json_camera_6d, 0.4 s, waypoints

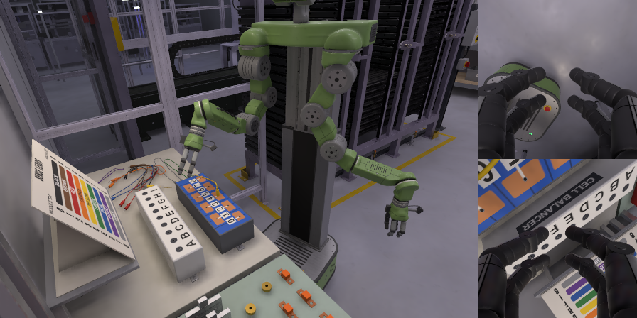R -206 52 1079, -27 96 -8, 18 -3 -98, 18, tips 18 -17 147, 18 17 147, -18 17 147, -18 -17 147. L 677 316 1240, 6 87 49, -21 49 -85, 26, tips 18 21 147, 18 -21 147, -18 -21 147, -18 21 147. Base. Camera 1586, -6 -87 -49
{"right": {"position": [-0.206, 0.052, 1.079], "rotation": [0.946, 0.283, 0.160, 0.175, -0.028, -0.984], "gripper": 0.018, "thumb": [0.018, -0.017, 0.147], "index": [0.018, 0.017, 0.147], "middle": [-0.018, 0.017, 0.147], "ring": [-0.018, -0.017, 0.147]}, "left": {"position": [0.677, 0.316, 1.240], "rotation": [0.975, 0.051, -0.216, -0.213, 0.488, -0.846], "gripper": 0.026, "thumb": [0.018, 0.021, 0.147], "index": [0.018, -0.021, 0.147], "middle": [-0.018, -0.021, 0.147], "ring": [-0.018, 0.021, 0.147]}, "base": [0.000, 0.000, 0.000]}

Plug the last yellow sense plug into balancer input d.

{"right": {"position": [-0.233, 0.049, 1.079], "rotation": [0.931, 0.289, -0.221, -0.231, 0.000, -0.973], "gripper": 0.018, "thumb": [0.018, -0.017, 0.147], "index": [0.018, 0.017, 0.147], "middle": [-0.018, 0.017, 0.147], "ring": [-0.018, -0.017, 0.147]}, "left": {"position": [0.678, 0.316, 1.240], "rotation": [0.975, 0.049, -0.217, -0.214, 0.483, -0.849], "gripper": 0.026, "thumb": [0.018, 0.021, 0.147], "index": [0.018, -0.021, 0.147], "middle": [-0.018, -0.021, 0.147], "ring": [-0.018, 0.021, 0.147]}, "base": [0.000, 0.000, 0.000]}
